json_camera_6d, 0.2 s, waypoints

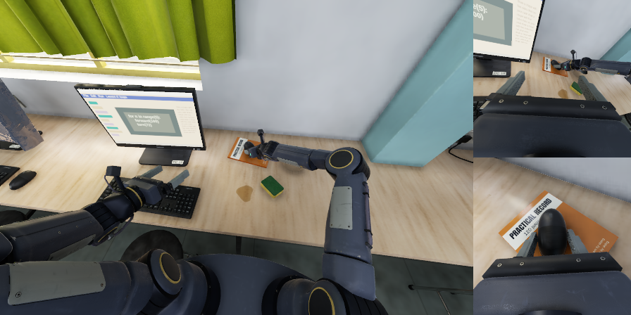R 83 -43 977, -32 -6 95, 90 -32 28, 61. L -209 46 567, 46 -44 77, 88 9 -47, 110. Camera 751, 0 -65 -76
{"right": {"position": [0.083, -0.043, 0.977], "rotation": [-0.289, -0.944, -0.158, 0.902, -0.324, 0.284], "gripper": 0.061}, "left": {"position": [-0.209, 0.046, 0.567], "rotation": [-0.139, -0.893, -0.429, 0.878, 0.089, -0.470], "gripper": 0.110}}

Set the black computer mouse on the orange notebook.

{"right": {"position": [0.084, -0.039, 0.983], "rotation": [-0.289, -0.944, -0.157, 0.903, -0.324, 0.282], "gripper": 0.086}, "left": {"position": [-0.209, 0.046, 0.566], "rotation": [-0.138, -0.892, -0.430, 0.878, 0.090, -0.470], "gripper": 0.110}}
